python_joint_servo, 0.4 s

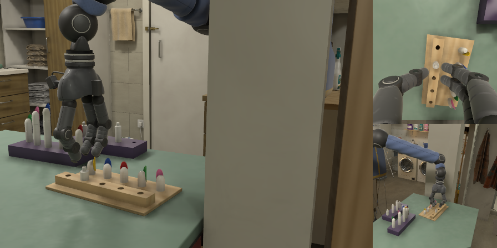R joints 107 9 -124 64 -69 28 -41, 966 -54 99, 0 -1 -100, -99 -11 0, 26, tips 0 -25 177, 15 23 178, -15 24 178. Torso joints 658. Camera 1543 561 341, -83 -51 -22, -53 85 2
arm.servo_j([1.874, 0.153, -2.170, 1.120, -1.203, 0.496, -0.712])
arm.gripper.move(0.026)
arm.move_thumb(0.000, -0.025, 0.177)
arm.move_index(0.015, 0.023, 0.178)
arm.move_middle(-0.015, 0.024, 0.178)
torso.move(0.658)

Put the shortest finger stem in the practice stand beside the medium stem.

arm.servo_j([1.856, 0.157, -2.169, 1.123, -1.184, 0.471, -0.704])
arm.move_middle(-0.015, 0.023, 0.178)
